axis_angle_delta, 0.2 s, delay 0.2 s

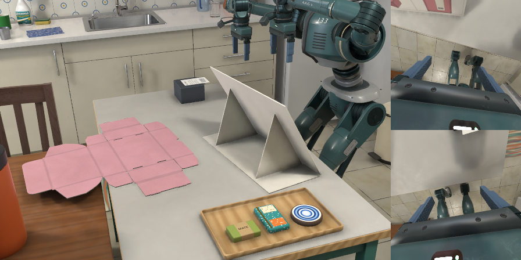R 404 -100 999, 0 0 -100, 0 -100 0, 110. L 371 191 1067, 0 0 -100, 0 -100 0, 110. Base. Camera 1123 1562 1515, -26 -86 -43, -95 31 -4

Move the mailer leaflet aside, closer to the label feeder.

right position: 0.0 0.0 0.0
left position: 0.0 0.0 0.0
base: 0.4 1.6 -1.2
